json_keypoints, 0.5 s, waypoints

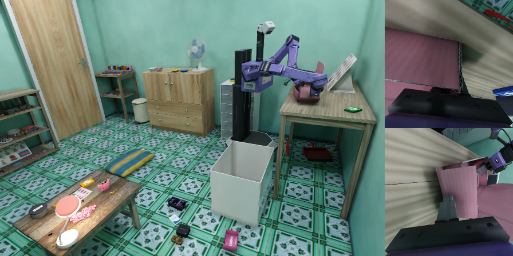R 553 -261 492, -30 67 -68, -27 62 73, 0. L 437 -9 441, 44 20 -88, -41 91 0, 18. Base. Camera 871 -1907 950, -60 69 -40, 77 64 -7
{"right": {"points": [589.6, -341.0, 573.5, 556.2, -267.1, 484.5, 550.7, -254.7, 499.1]}, "left": {"points": [384.8, -33.1, 546.3, 429.5, 8.1, 441.1, 445.1, -26.7, 441.0]}, "base": [0.0, 0.0, 0.000]}

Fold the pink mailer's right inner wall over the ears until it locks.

{"right": {"points": [565.2, -264.8, 602.6, 545.4, -221.0, 485.8, 521.2, -166.6, 536.6]}, "left": {"points": [384.9, -32.5, 536.2, 431.7, 10.1, 432.4, 447.2, -24.7, 432.2]}}
